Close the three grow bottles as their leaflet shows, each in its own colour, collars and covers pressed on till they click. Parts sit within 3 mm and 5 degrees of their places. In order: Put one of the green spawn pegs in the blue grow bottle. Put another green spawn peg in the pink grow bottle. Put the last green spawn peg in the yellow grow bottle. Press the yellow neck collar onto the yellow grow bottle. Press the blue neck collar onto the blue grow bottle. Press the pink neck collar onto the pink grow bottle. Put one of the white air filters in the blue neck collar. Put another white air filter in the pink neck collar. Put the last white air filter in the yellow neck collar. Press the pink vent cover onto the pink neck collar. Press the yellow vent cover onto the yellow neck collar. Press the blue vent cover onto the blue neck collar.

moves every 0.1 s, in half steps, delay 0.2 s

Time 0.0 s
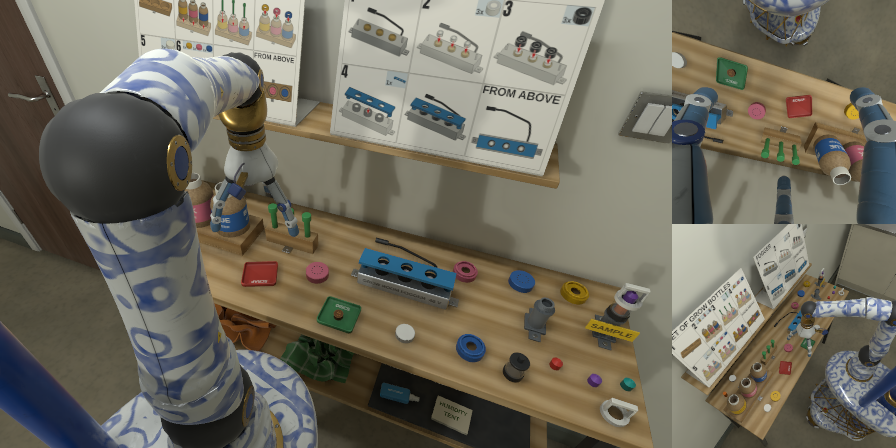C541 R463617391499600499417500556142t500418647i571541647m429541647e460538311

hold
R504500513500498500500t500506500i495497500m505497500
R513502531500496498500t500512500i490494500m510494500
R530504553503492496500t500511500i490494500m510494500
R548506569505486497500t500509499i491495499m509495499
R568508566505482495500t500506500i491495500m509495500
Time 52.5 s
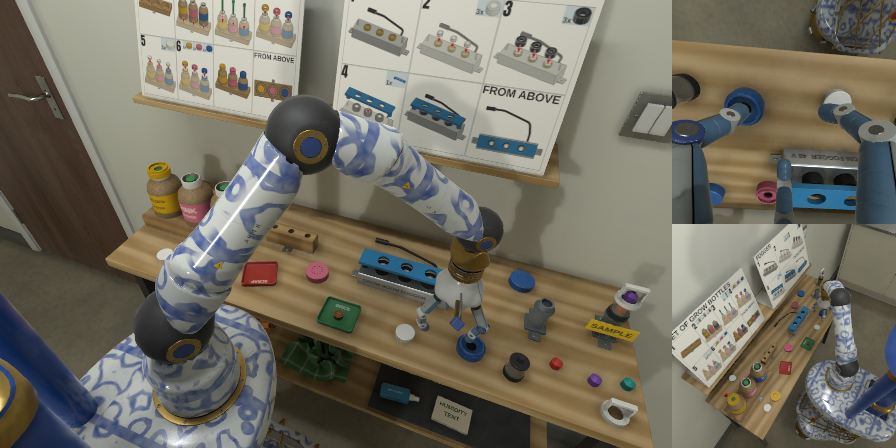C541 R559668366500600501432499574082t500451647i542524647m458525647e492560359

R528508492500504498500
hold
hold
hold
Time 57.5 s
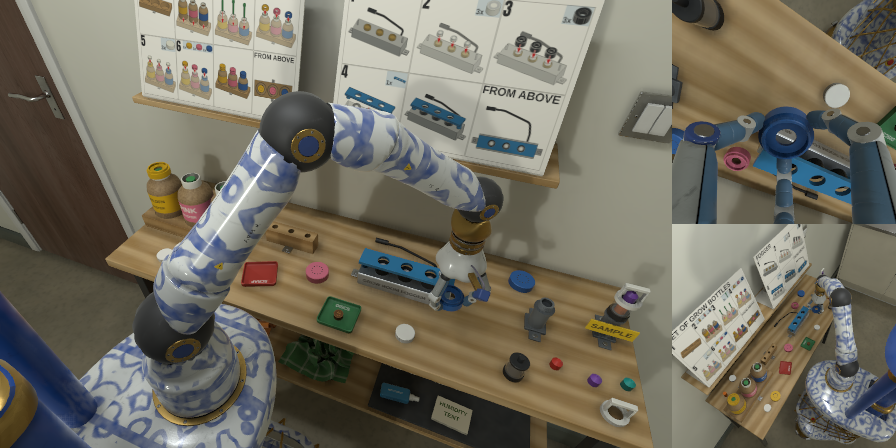C541 R556658378501600501407501536050t500469646i530518646m471517646e486555358

R398476552500486502500
R396476554500486502500
R398476552500488502500
R401476551502488502500
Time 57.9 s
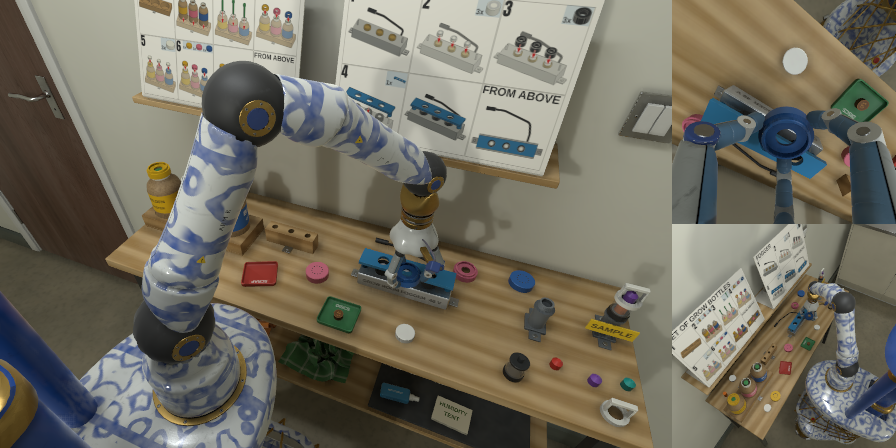C541 R535653389502600501404501528050t500469646i530518646m471517646e472547357

R399476550502488502500
R398476552500488502500
R398478552500488502500
R400478553500488502500
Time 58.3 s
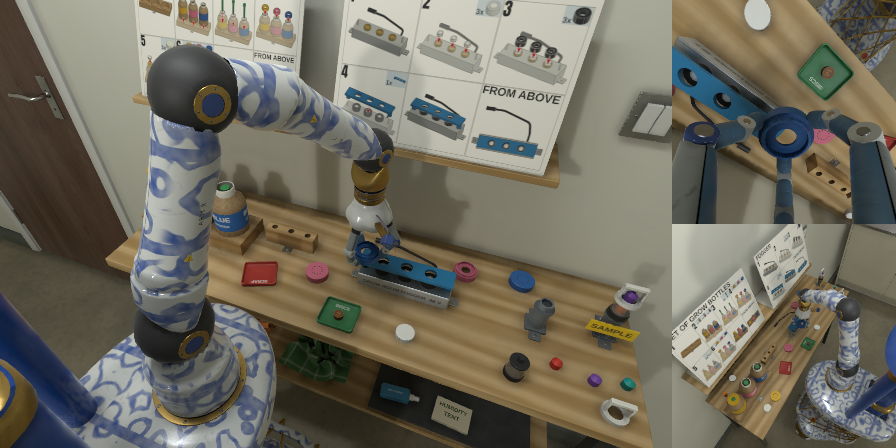C541 R513648399502600502402501519050t500469646i530518646m471517646e460542353

R400476553500488502500
R398476554502488502500
R400476553502488502500
R399476550500488502500
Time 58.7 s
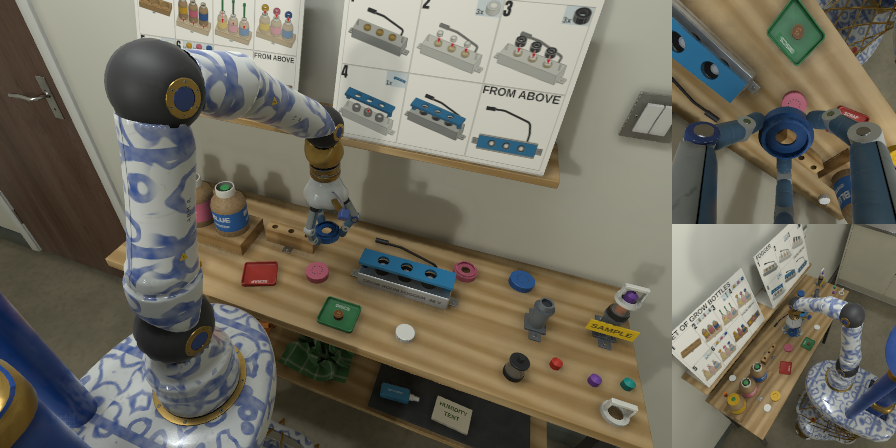C541 R492643410501600501401501511050t500469646i530518646m471517646e451540351

R401476551500488502500t500528487i462479478m538479477
R400478553502488502500
R400478553502488502500
R400478553500488502500
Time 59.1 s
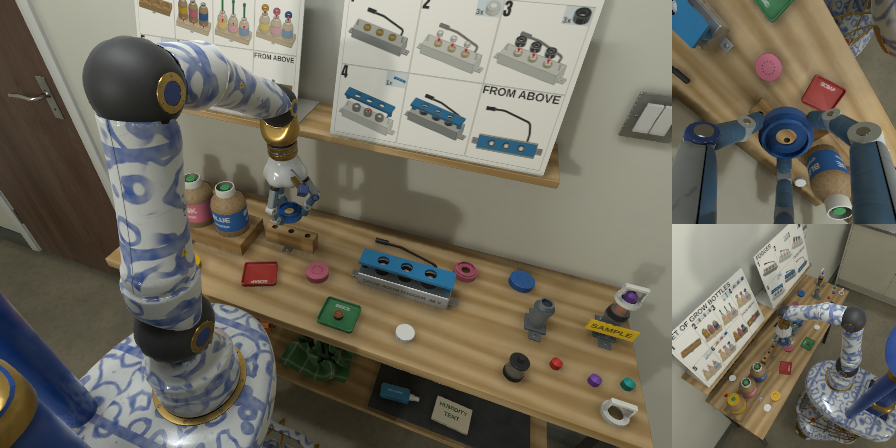C541 R471638421501600501400501502050t500469646i530518646m471517646e447539350

R400476555500488500500
R402476555500488500500
R406476558500488502500
R412480557499490504500
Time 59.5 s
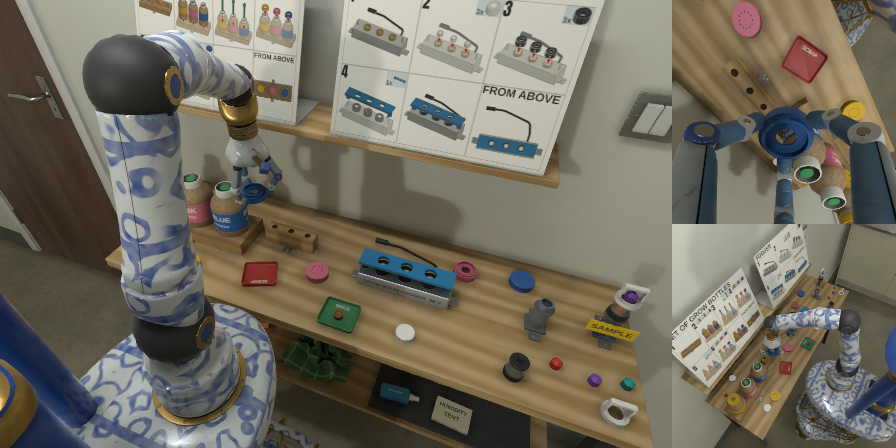C541 R450633432501600501400501493050t500469646i530518646m471517646e445540355

R429484549499492504500e484516546
R451488537500494502500
R474492520
hold
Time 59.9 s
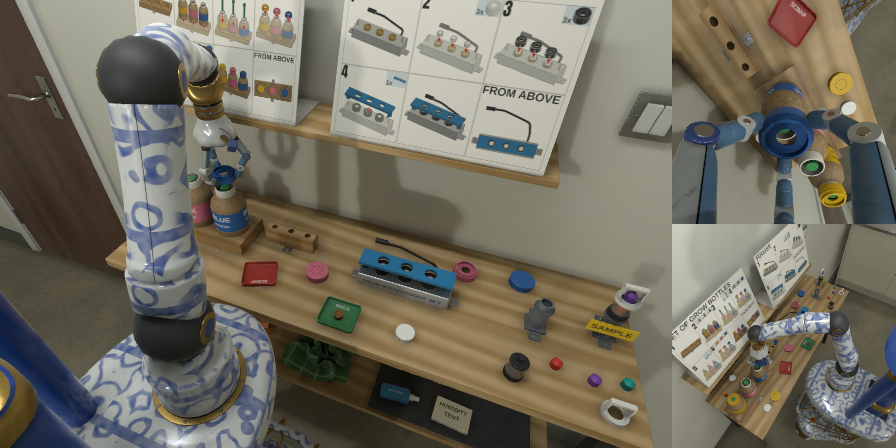C541 R432629443500600500401500486050t500469646i530518646m471517646e442544365

R500500500
hold
R502504500
R506518503500500502500
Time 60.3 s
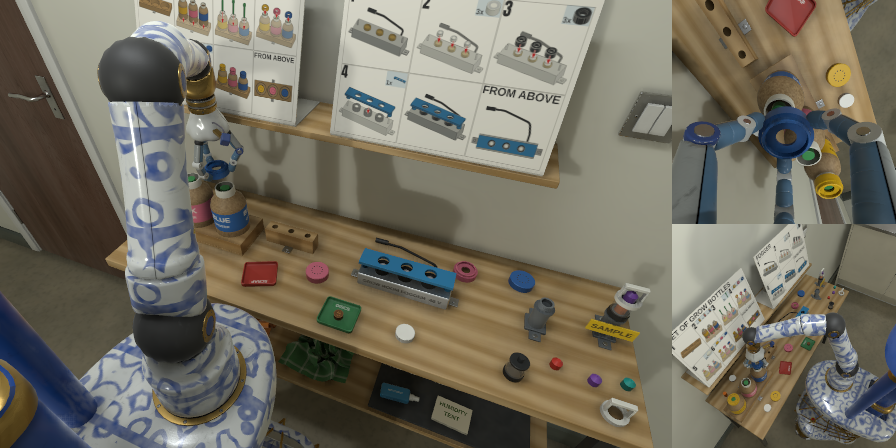C541 R429628446500600500401500485050t500469646i530518646m471517646e441545368

R507536507i461480478m538480477
R509548510
R507550507500500502500
R504542503
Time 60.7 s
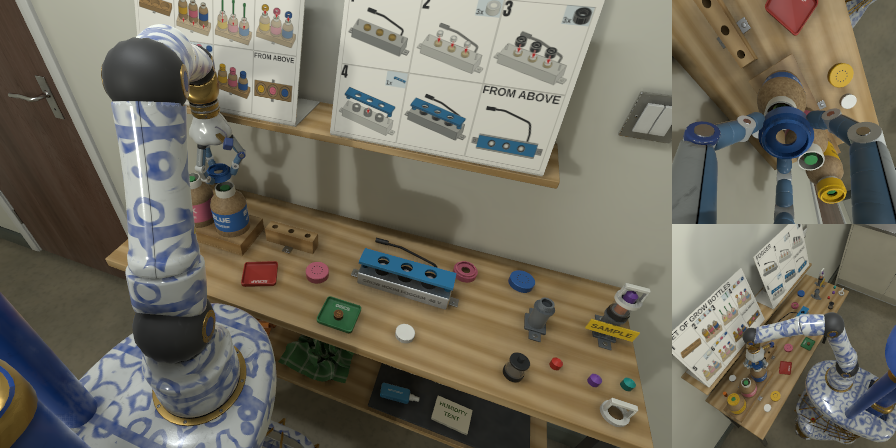C541 R429632447499600500401499485050t500469646i530518646m471517646e442545370

R502534502
R500526500
R500524500
R500524500
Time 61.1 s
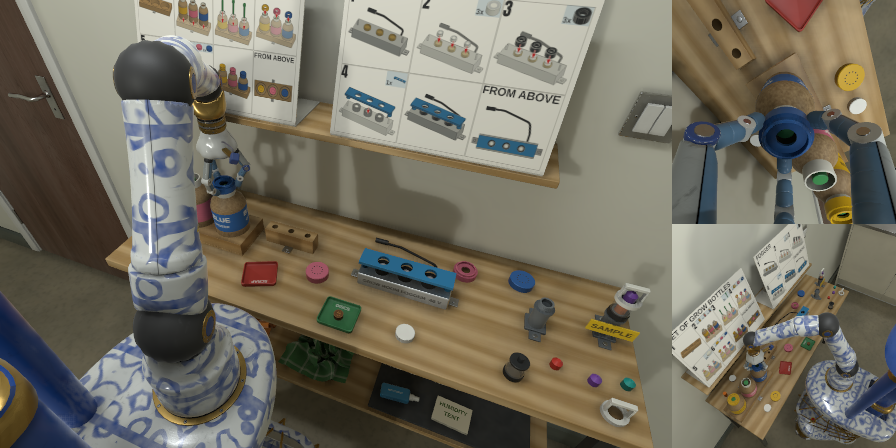C541 R430641448498600500401498485050t500469646i530518646m471517646e442547373

R500532500
R500530500t500528487i463478479m537478478
hold
R500518500
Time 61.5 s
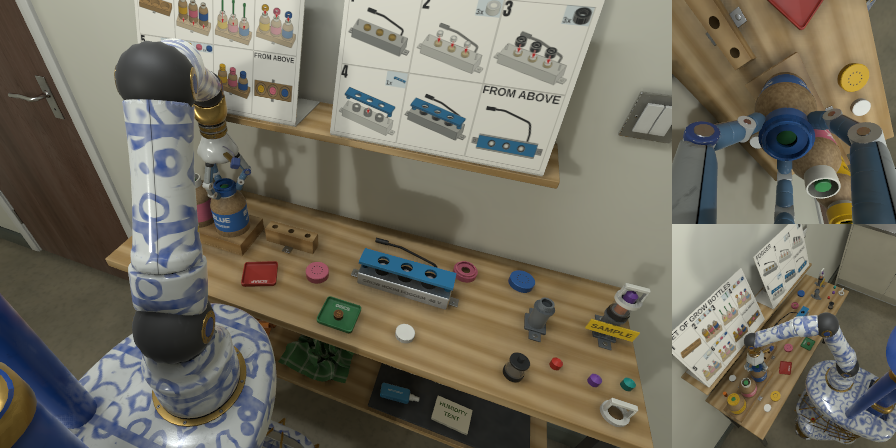C541 R430643448498600501401498485050t500470645i529519645m471518645e443548374

R500508500
R500508500
hold
hold
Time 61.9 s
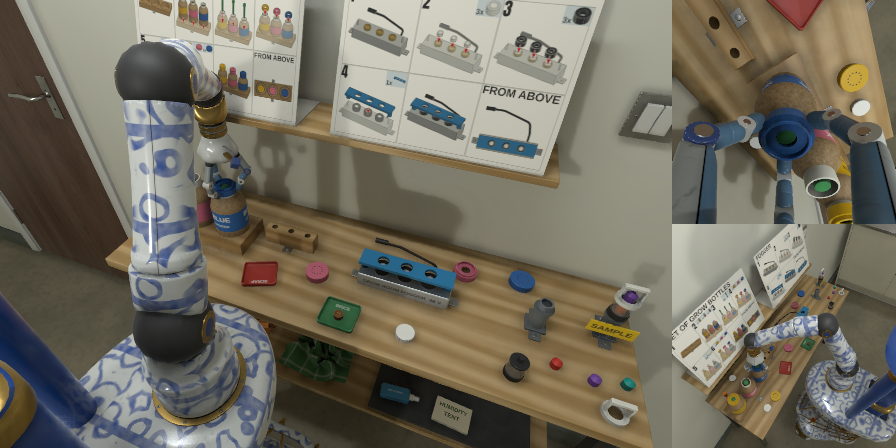C541 R430643448498600500401498485050t500470645i530518645m471517646e443548374

R500506500t500515495i480488493m520488493
R500504500t500501500i499500500m501500500
Rt500499500i501500500m499500500
R500504500t500499500i501500500m499500500
Rt500498500i501500500m499500500
R500498500t500498500i501501500m499501500
R500480498t500489500i507504500m493504500
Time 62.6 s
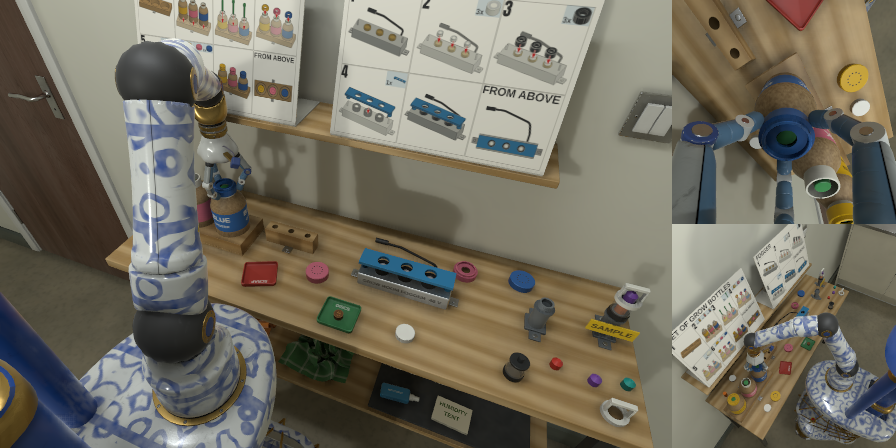C541 R430643448498600500401498485055t500468645i532519646m468518646e443548374

R503460494502500500500t500485500i512506500m488507500
R516448476504500499500t500488501i509505501m491505501
R535446457509502497500i505502501
R564454446509506497500t500498501m499501500
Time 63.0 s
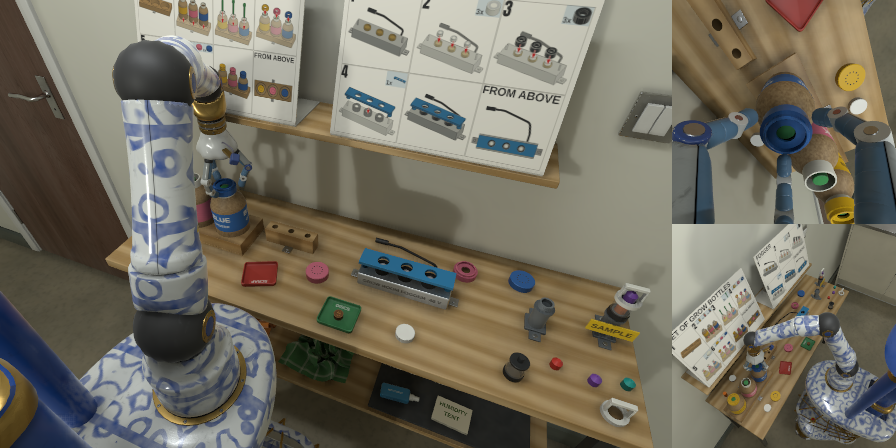C541 R430639447498600500401498485070t500458646i537522646m463522646e443546372

R586466443507508497500
R597480449505508497500t500499500
R603486450503508496500
R605492452502508498500
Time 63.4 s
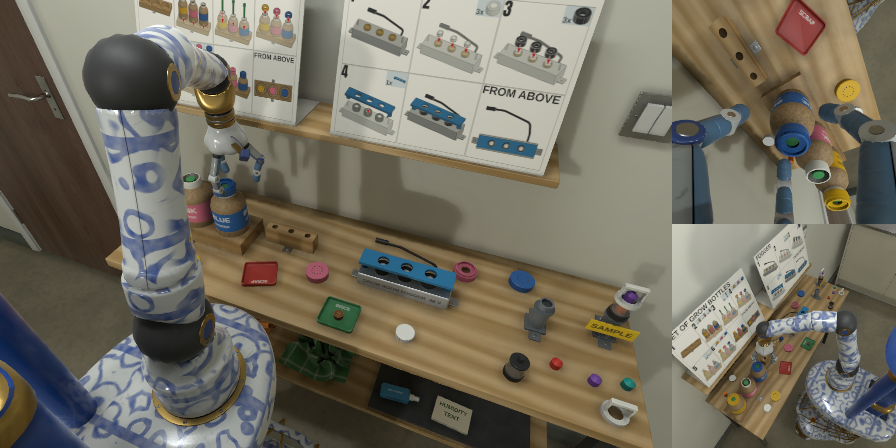C541 R442630437500600507401501488082t500452647i542524647m458525647e443541356

R607494455502508498500
R605494454503508496500
R605494454501508496500
R606494457500508498500
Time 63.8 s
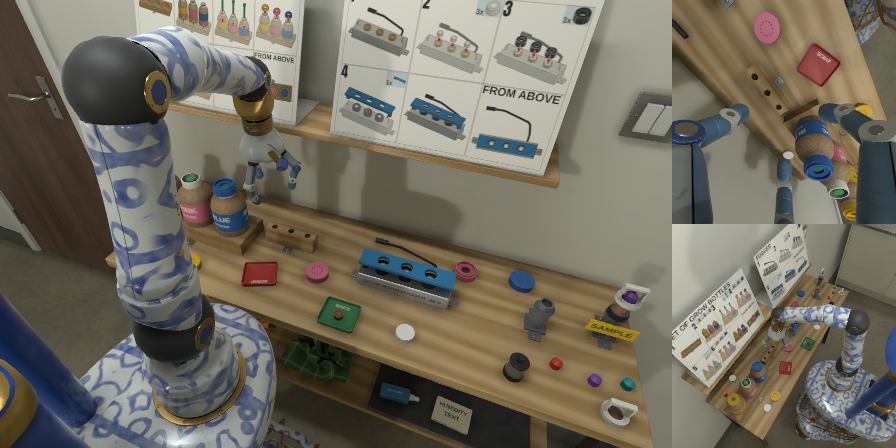C541 R464628428501600510400502494082t500451647i542524647m458525647e444539347

R606494457502508498500
R602494456503508496500
R598494459503506496500
R580496467503506496500
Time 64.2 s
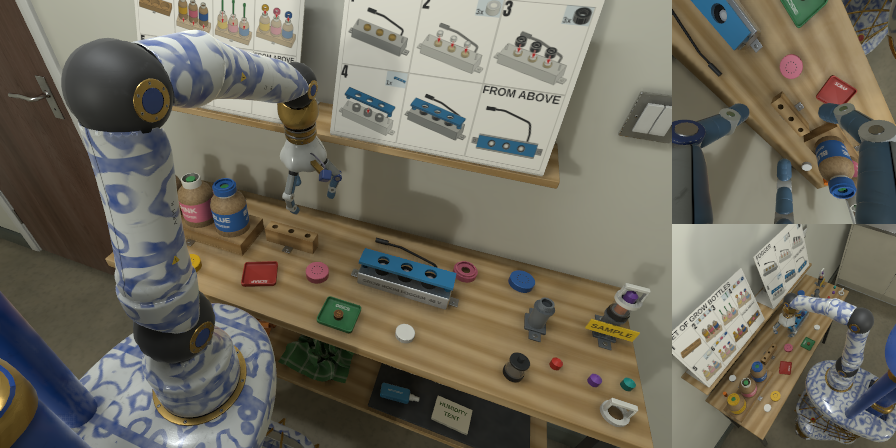C541 R487627418503599511400503499082t500451647i542524647m458525647e446538344

R556498477
R531498487
hold
hold
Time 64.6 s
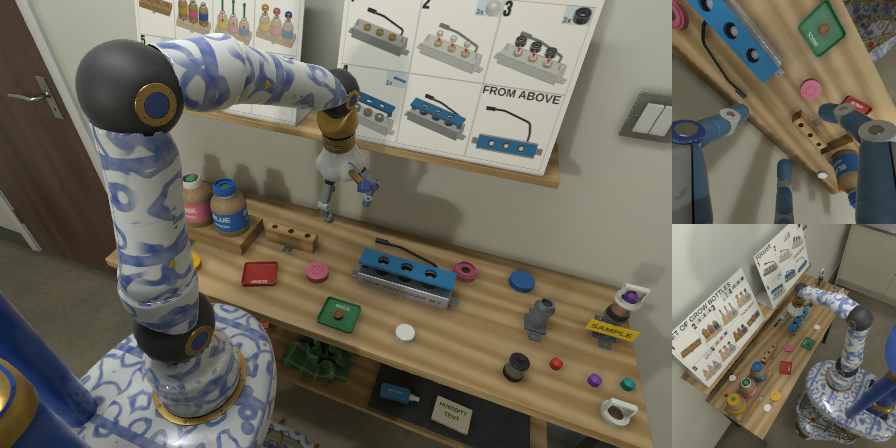C541 R503626411504599513400504504082t500451647i542524647m458525647e449539344

hold
hold
hold
hold
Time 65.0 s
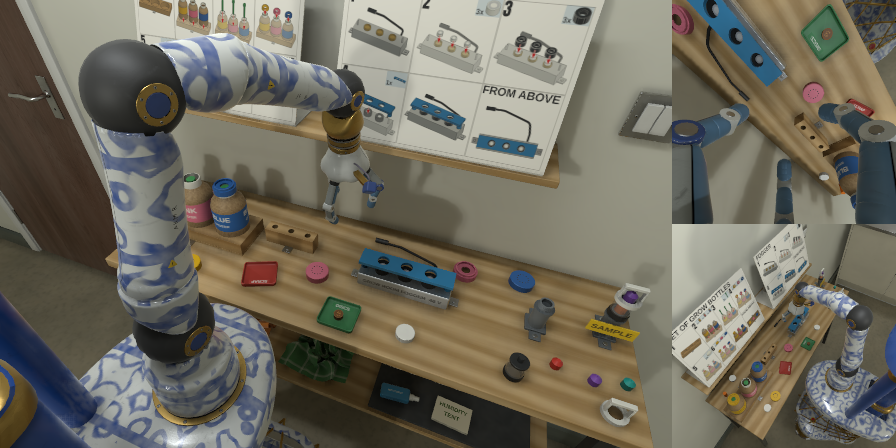C541 R505626411505599513400505504082t500451647i542524647m458525647e449539345

hold
Re498510498
Re496516497
Re497520495
R500498500e499520496
Re499524496
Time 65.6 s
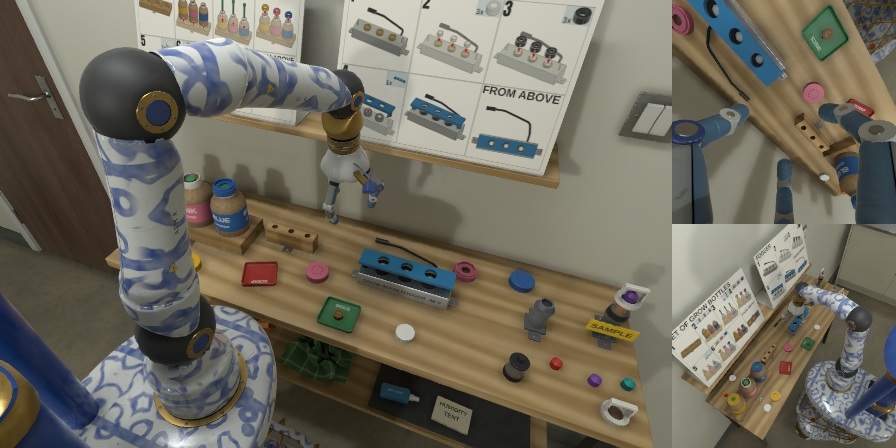C541 R505626411505599513400505504082t500451647i542524647m458525647e449540344

Re497526495
Re497528495
R500498500e497532495
Re497536495
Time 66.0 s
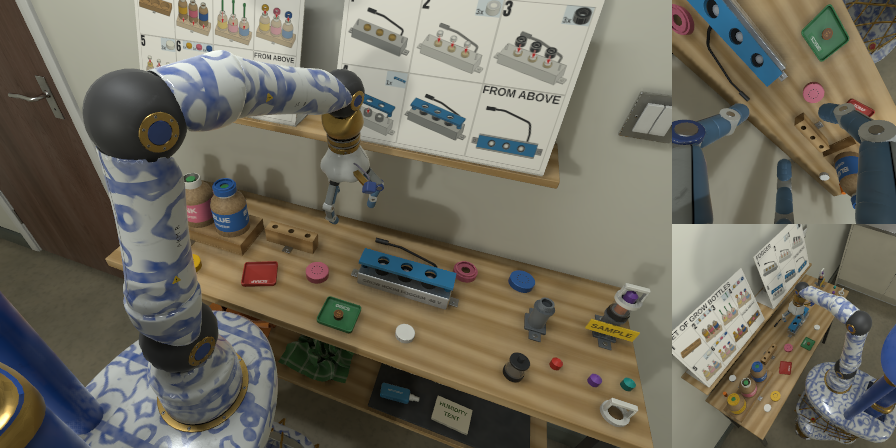C541 R505626411505599513400505504082t500451647i542524647m458525647e448545343

Re497538495
Re498540498
Re498542498
Re498542498
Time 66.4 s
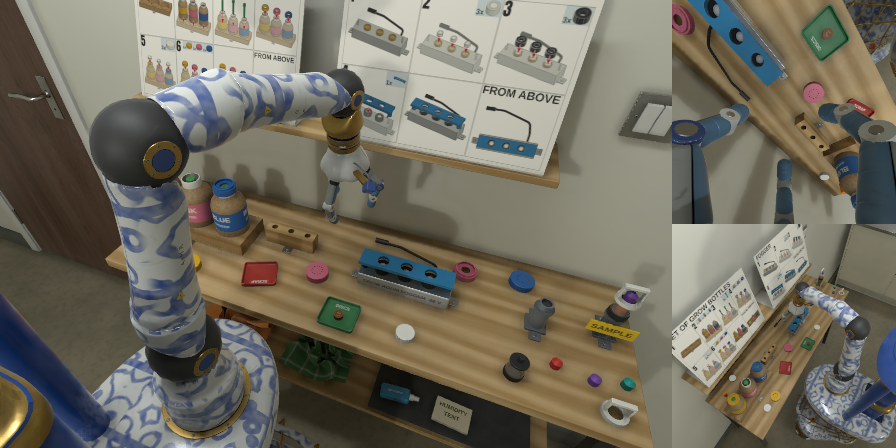C541 R505625411505599513400505504082t500451647i542524647m458525647e448552342

Re500542500
Re500542500
Re500542502
Re502542502
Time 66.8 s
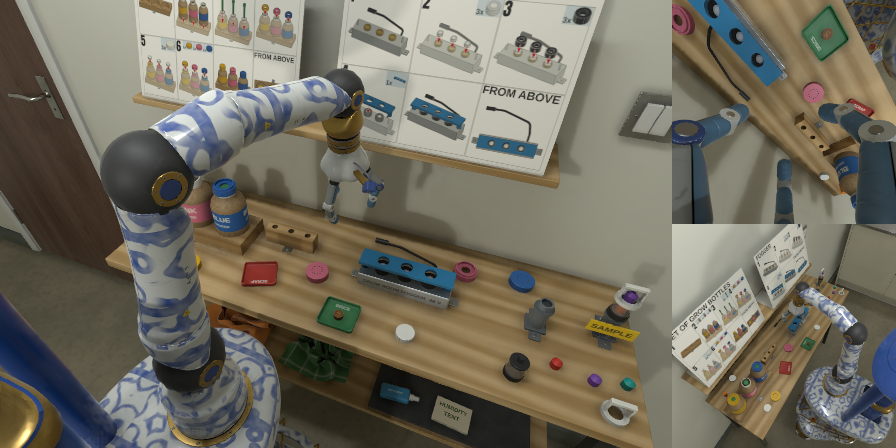C541 R505625411505599513400505503082t500451647i542524647m458525647e447561342

R498500500e502542502
Re503544505
Re503544505
Re505544507
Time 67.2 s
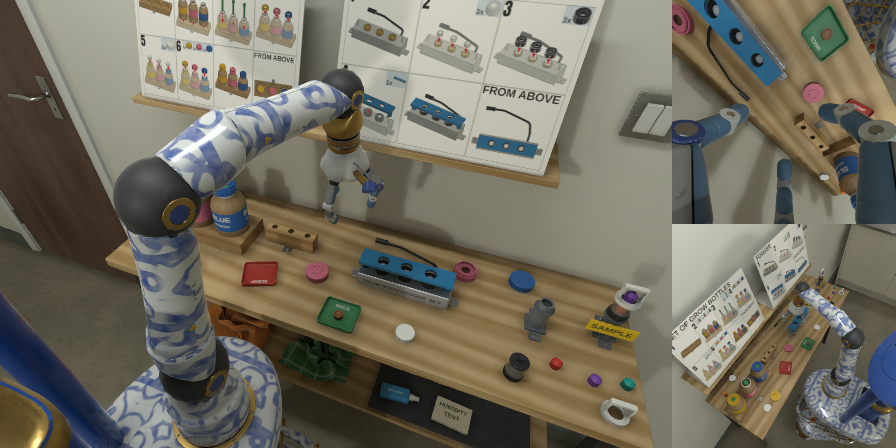C541 R505625411505599513400505503082t500451647i542524647m458525647e447570342

R502500500500502500500e505544507
R500500500e507544509
Re507546509
Re508546511
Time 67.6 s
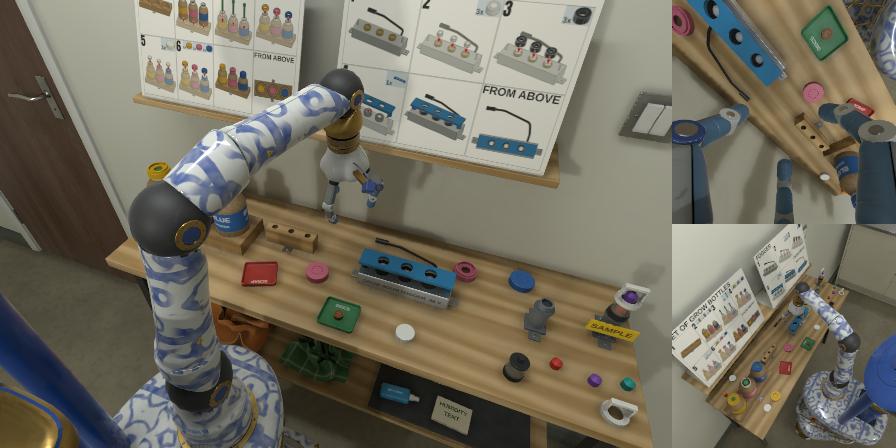C541 R505625411505599513400505504082t500451647i542524647m458525647e448579343

Re510546514
R500502500e510546514
Re512546514
Re512540514
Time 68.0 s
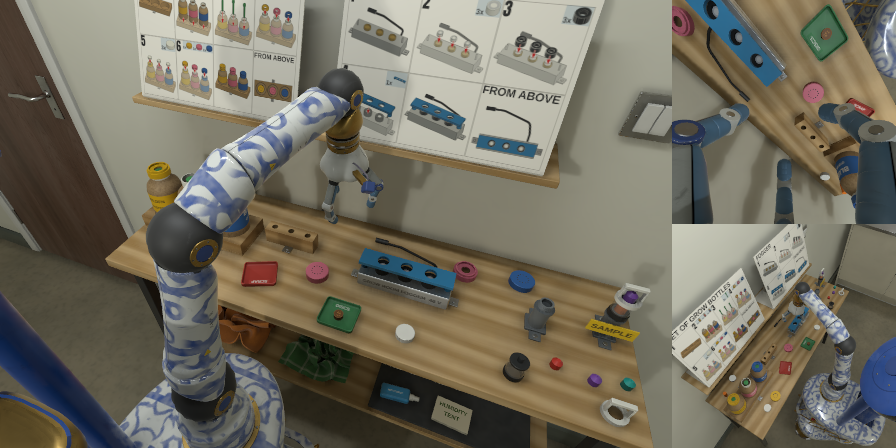C541 R505625411505599513400505504082t500451647i542524647m458525647e449589345

Re510532514
Re508526511
R500502500e507522509
Re507520509
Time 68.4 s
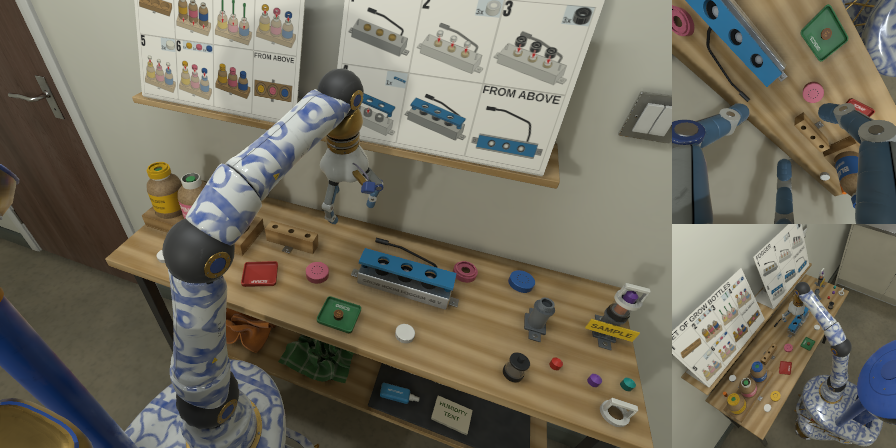C541 R505625411505599513400505504082t500451647i542524647m458525647e452597348

hold
Re505512505
hold
hold
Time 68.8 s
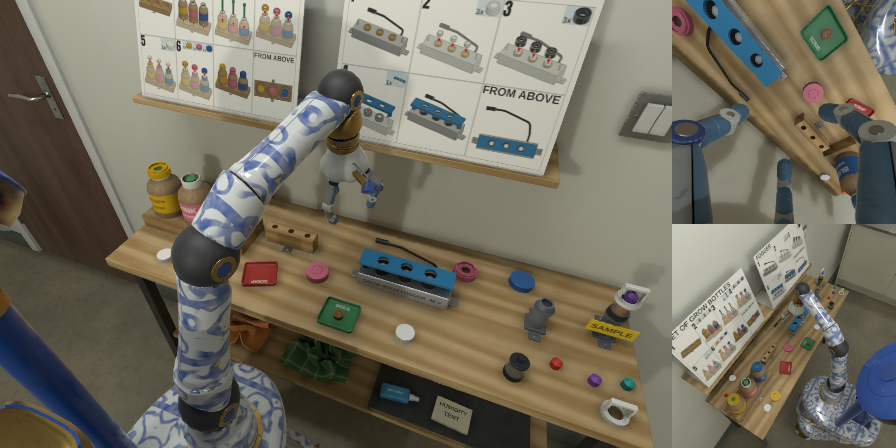C541 R505625411505599513400505504082t500451647i542524647m458525647e453601349

hold
hold
hold
B500494500
B500484500
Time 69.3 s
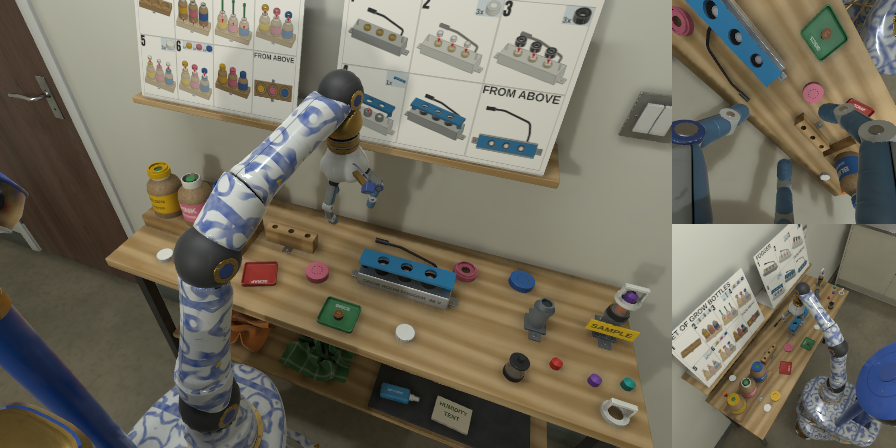C541 R505626411505599513400505504082t500451647i542524647m458525647e453602350

B500473500
B500463500
B500454501
B500448501
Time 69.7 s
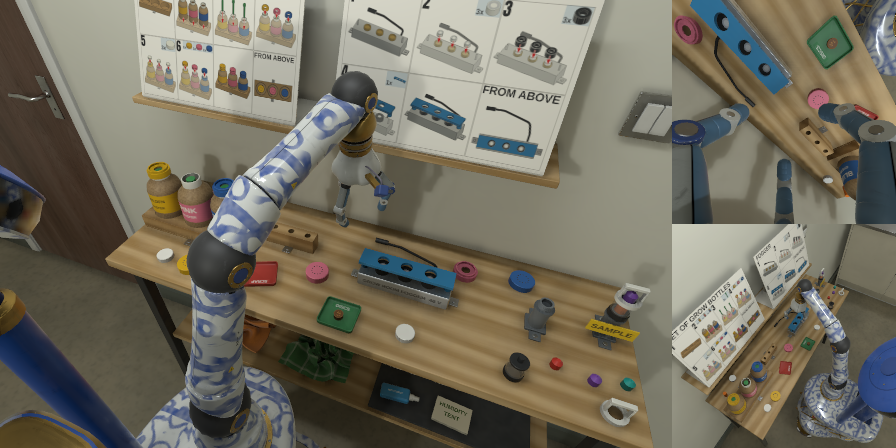C541 R512626408505599513400505504082t500451647i542524647m458525647e459602347

B500444500
B500443500
B500443500
B500447500
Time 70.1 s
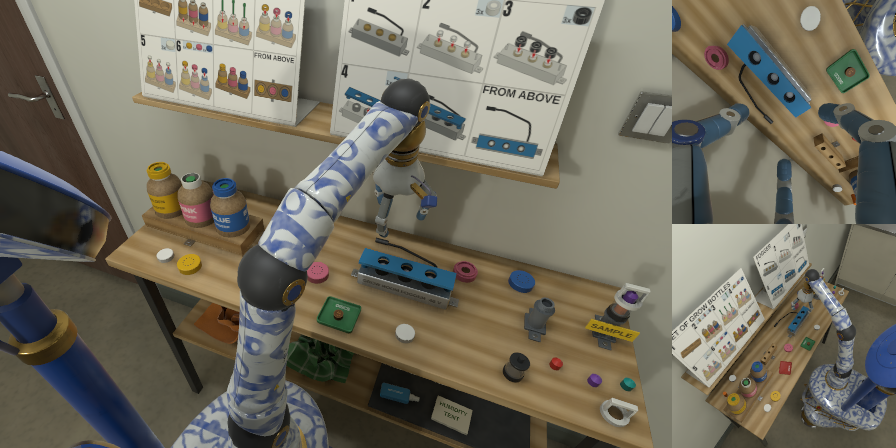C541 R532626400505599513400505504082t500451647i542524647m458525647e478602340

B501453500
B501462500
B500472500
B499483500
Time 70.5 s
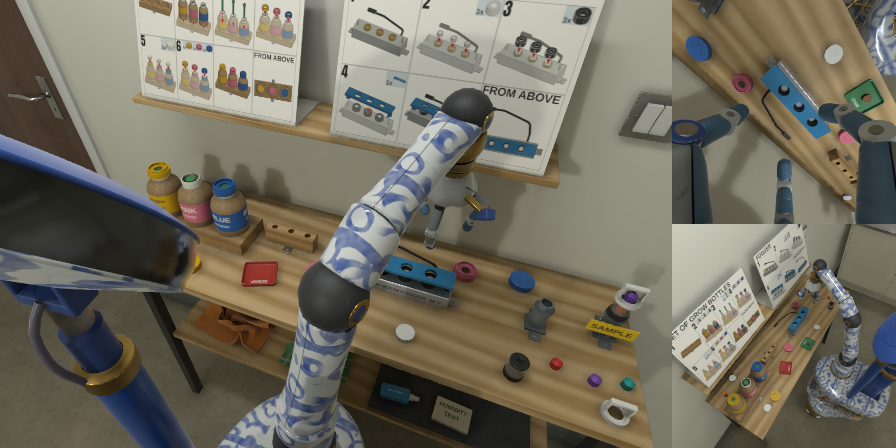C541 R553626393505599513400505504082t500451647i542524647m458525647e499602332

hold
hold
hold
hold
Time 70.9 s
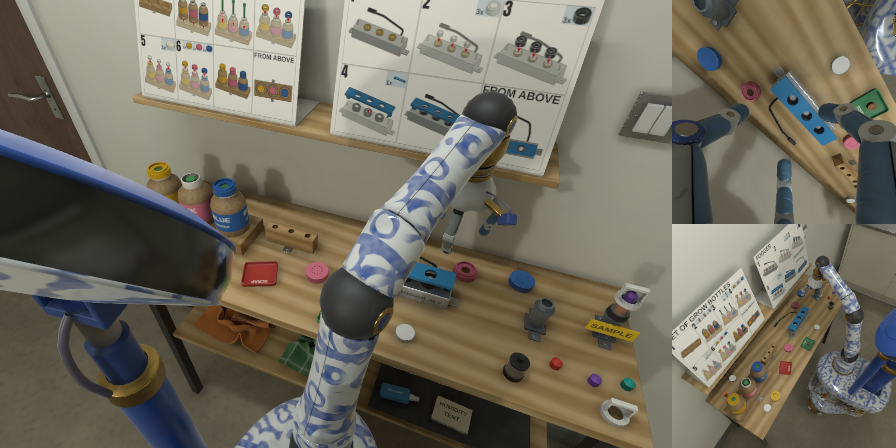C541 R558626390505599513400505504082t500451647i542524647m458525647e507602329

hold
hold
R512516504502502500500
R523534508506504503500
R539554512510506504500
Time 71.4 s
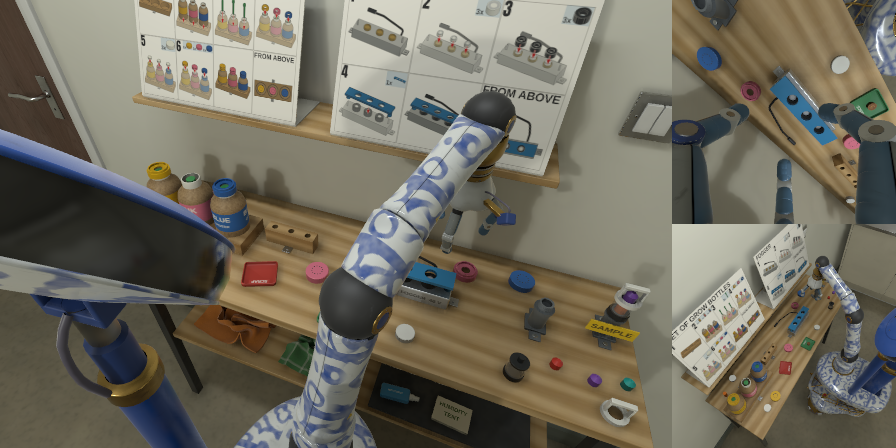C541 R558626391505599513400505504082t500451647i542524647m458525647e506602329

R550568516512506504500
R556580519512508504500
R558584520512508504500
R555584521513508504500
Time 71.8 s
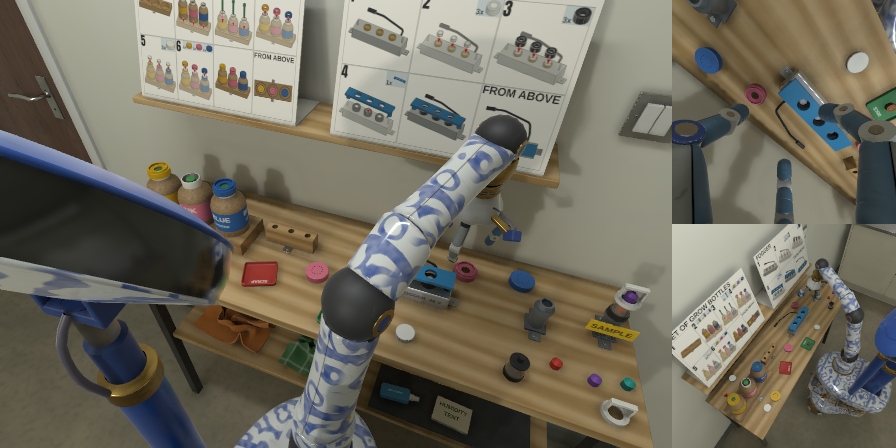C541 R565636393503598518400502508082t500451647i542524647m458525647e508602329

R555582523513508504500
R552586527512510504500
R550584528510510504500
R545580534507510505500
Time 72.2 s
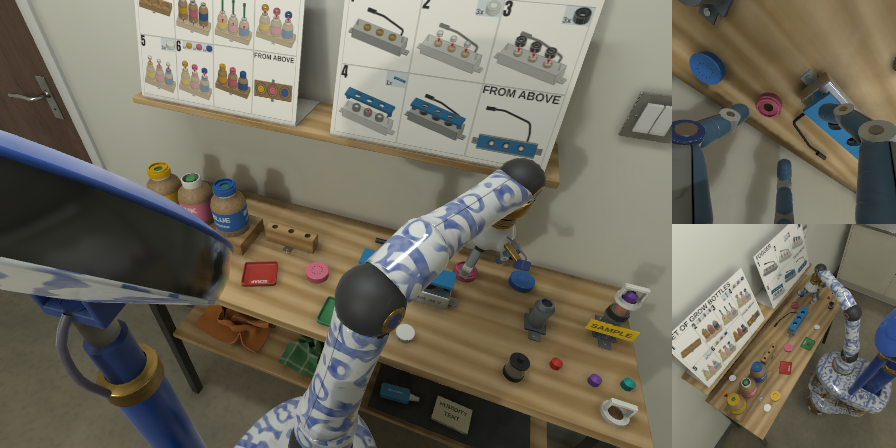C541 R576654398500596526401497513082t500451647i542524647m458525647e512604332

R538572539505510505500
R528558537503508505500
R522540528501504504500
R512520516500502502500
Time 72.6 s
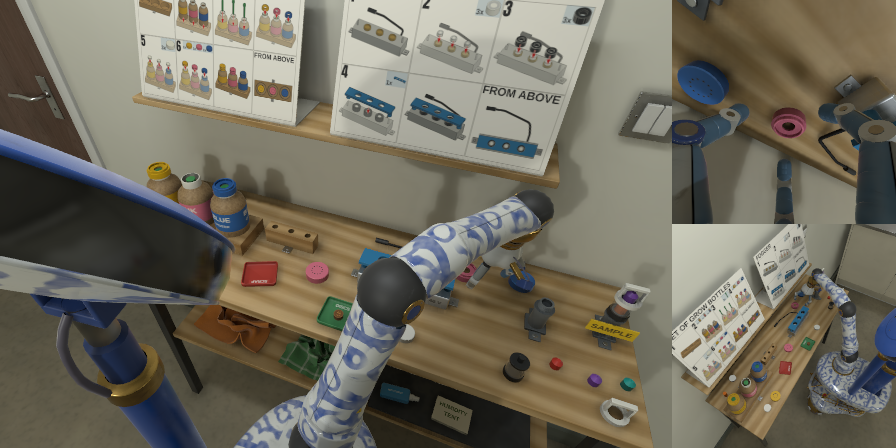C541 R586670405498595531402492520082t500451647i542524647m458525647e520608338

hold
hold
hold
hold
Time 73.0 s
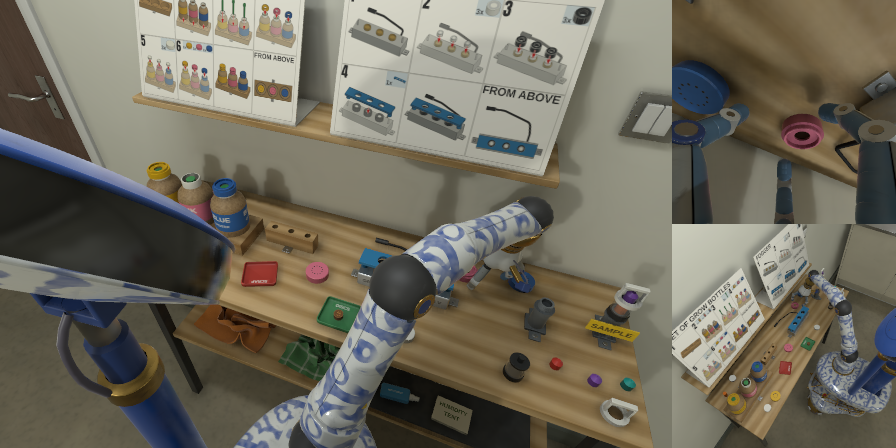C541 R588676409497595531403490522082t500451647i542524647m458525647e524611342

hold
hold
R502498498
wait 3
R494508511492500499500
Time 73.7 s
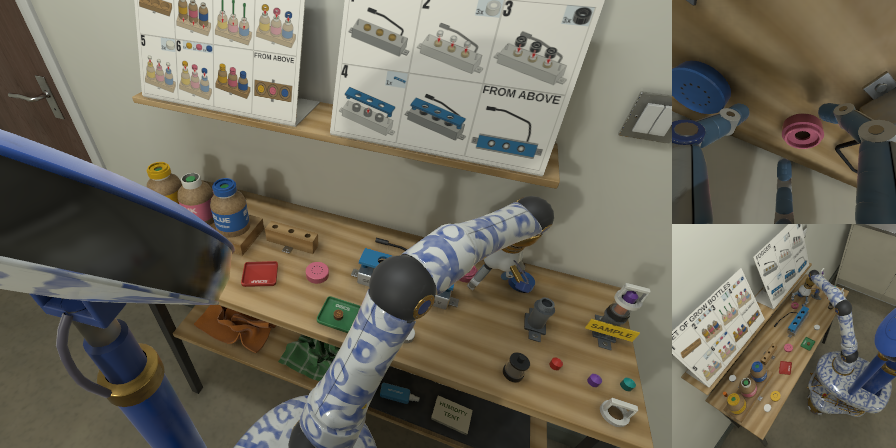C541 R589675409497595531403490522082t500451647i542524647m458525647e524611342

R488516522484500497500
R483520530478498498500
R482518525476498498500
R478516521476500498500
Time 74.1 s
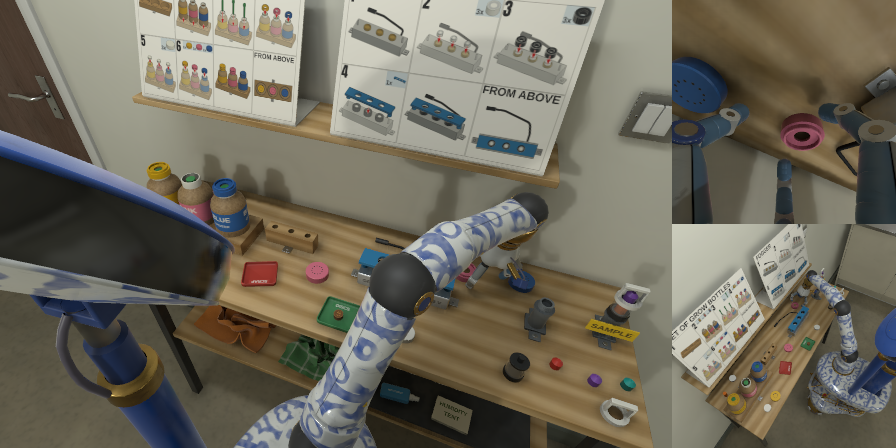C541 R588677411498597526403492522082t500451647i542524647m458525647e524612344

R475512516476500498500
R478510513478500498500
R480510509482500497500
R487506504488500498500
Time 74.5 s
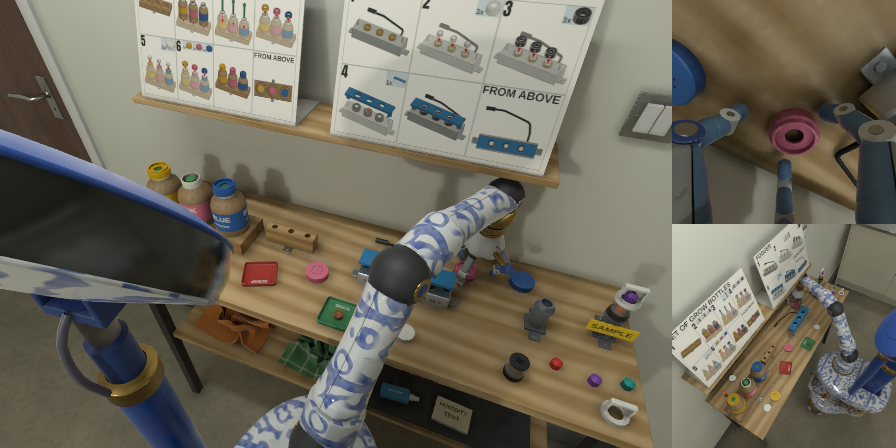C541 R583681415499600509403497523082t500451647i542524647m458525647e525616353

hold
R500500500
hold
Rt500503500i498499500m502498500
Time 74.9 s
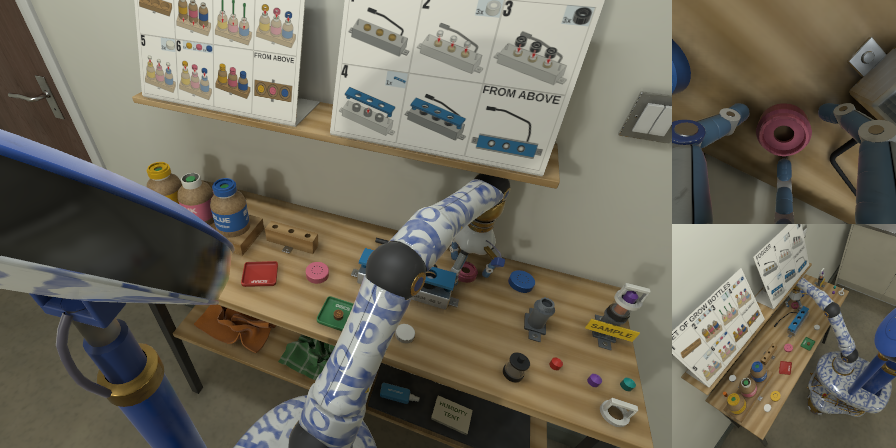C541 R580682416500600500403500523082t500451647i542524647m458525647e524618356

Rt500505500i496498500m504497500
Rt500505500m504497500
Rt500505500i496498500m504497500
Rt500505500i495497500m504498500
Rt500505500m504498500
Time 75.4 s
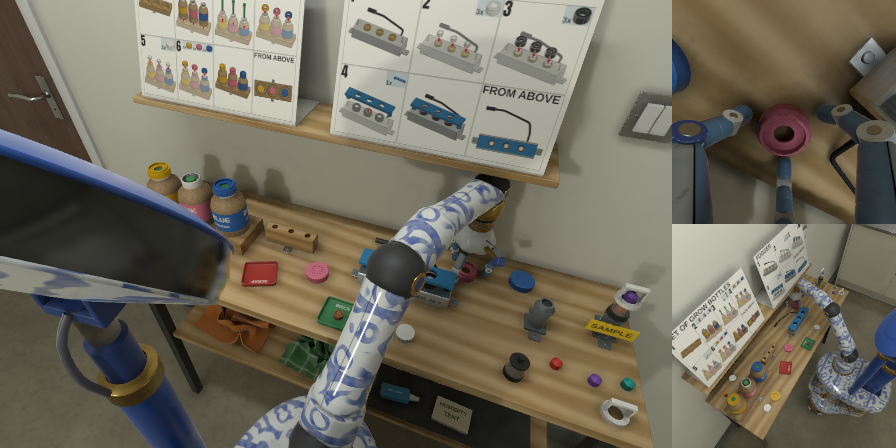C541 R580682416500600500403500523075t500455647i540523647m461523647e524618357

Rt500505500i495497500m504498500
Rt500505500i495497500m504498500
Rt500505500i495497500m504498500
Rt500505500i495497500m504498500
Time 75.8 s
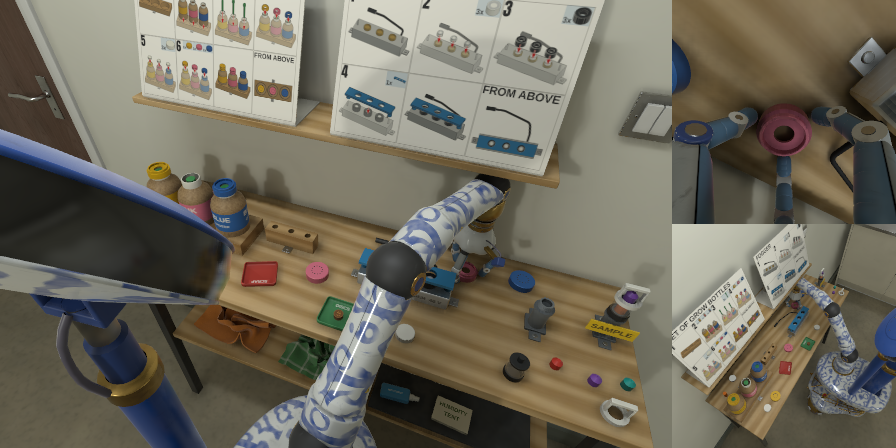C541 R580682416500600500403500523064t500461647i535520647m465520647e524618357

Rt500502500i498499500m504497500
Rt500499500i499499499m504497500
Rt500506498i492495497m506496498
Rt500519494i477486491m521489492
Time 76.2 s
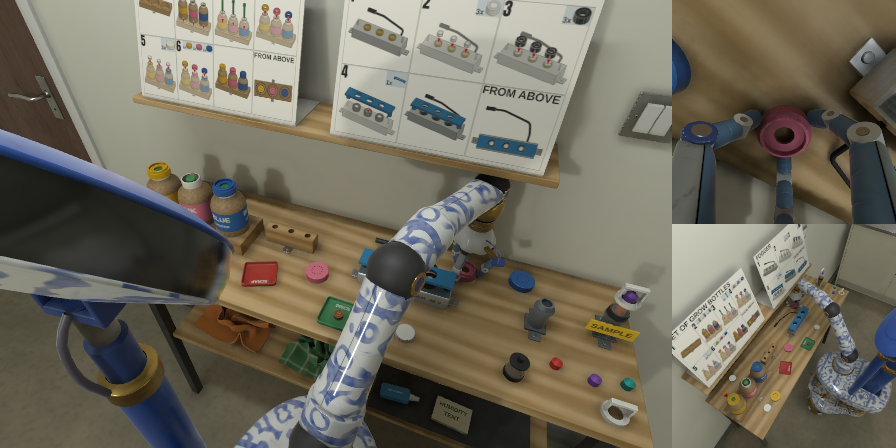C541 R580682416500600500403500523055t500465647i531518647m469518647e524618357

Rt500530487i465480481m533482482
Rt500532485i462478477m537480478
R500498498502500500500m537479478
R505494495506500499500t500530487i462477477
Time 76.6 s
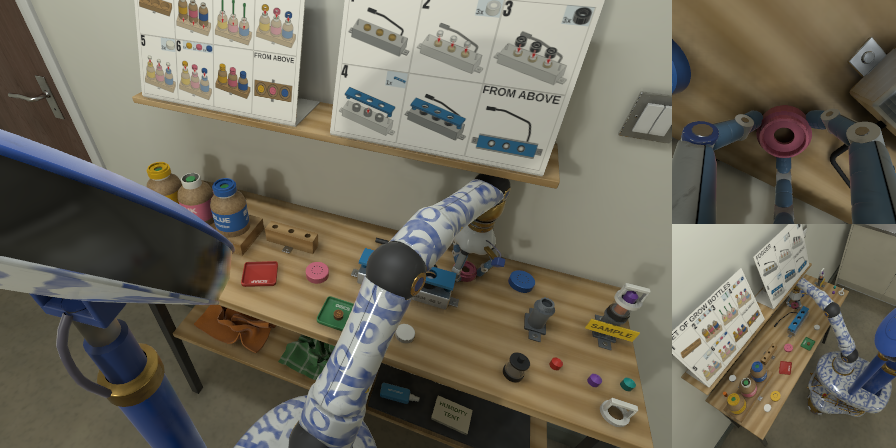C541 R580682416500600500403500523051t500467646i529517646m471517646e524618357

R510490487511500498500
R512490478515498496500
R513490470519496497500
R512484465523496496500
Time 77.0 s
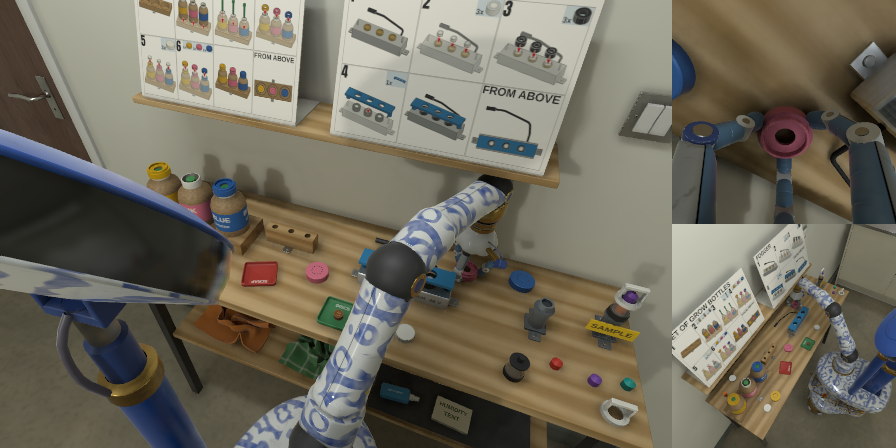C541 R582681415501600504403500523050t500468645i529518646m471517646e524616354

R508474463523496496500
R501450456521494495500
R494430450519492493500
R479414452513492494500
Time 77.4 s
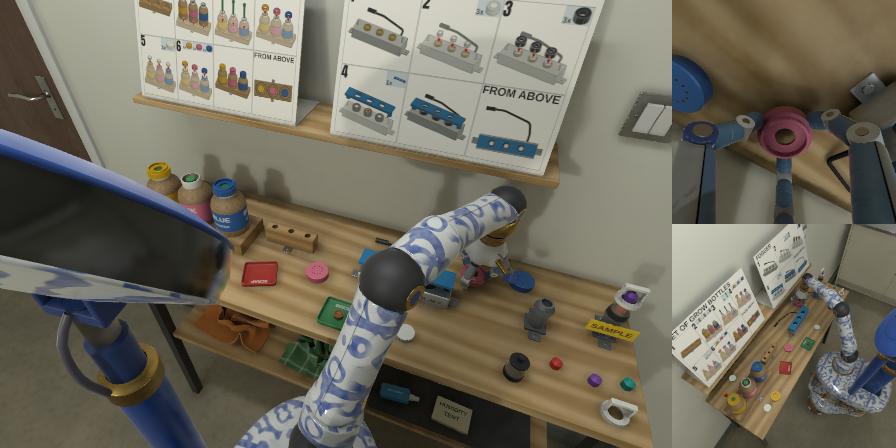C541 R584678408503598519402500520050t500468645i529518646m471517646e520610343

R466406458505492497500
R459406467494492499500
R452406472490492500500
R447408477486492500500
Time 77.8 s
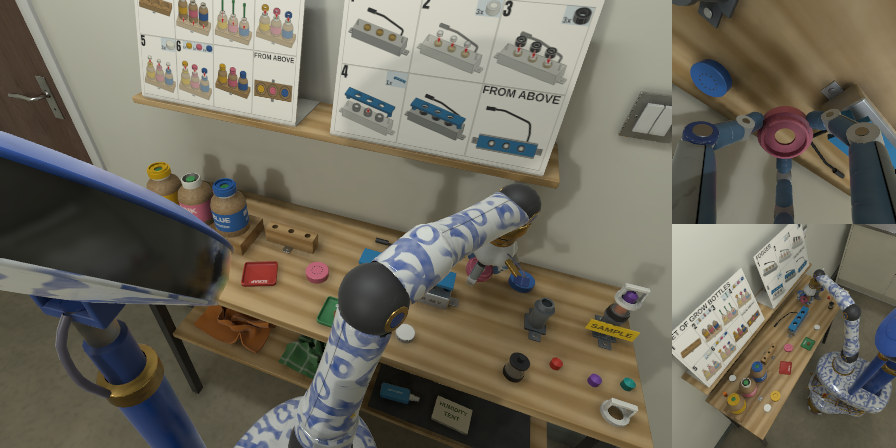C541 R580661399506595529401502515050t500468645i529518646m471517646e512604331

R445406477486492500500
R445410479484492499500t500529487m537480478
R447414479484494501500
R456432485488494502500
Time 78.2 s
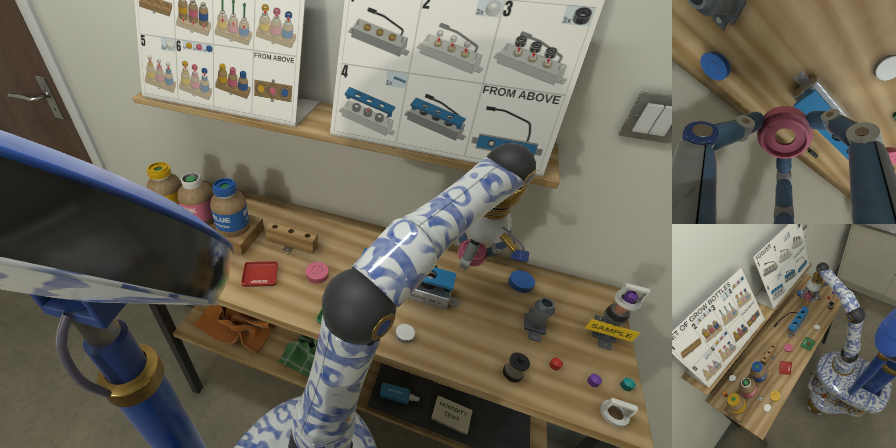C541 R570641393506597522400504508050t500468645i529518646m471517646e507602327

R469452491491496503500
R485474495494498501500
hold
hold
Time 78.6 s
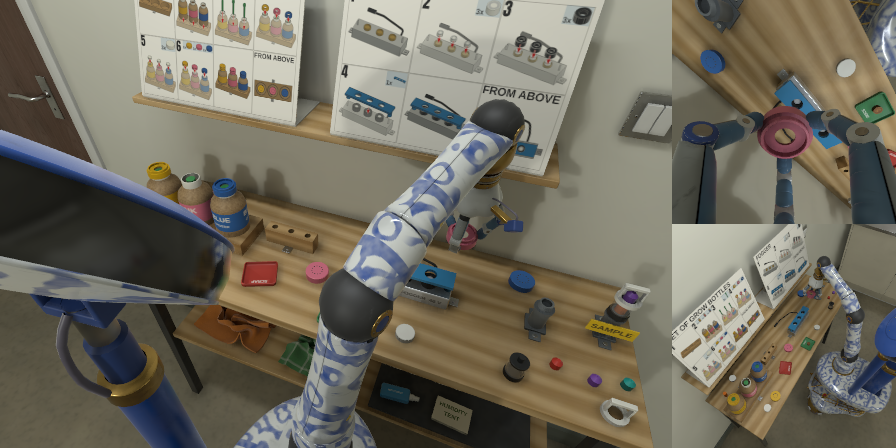C541 R561627389505599515400505504050t500468645i529518646m471517646e507602329

hold
hold
R500500500
hold
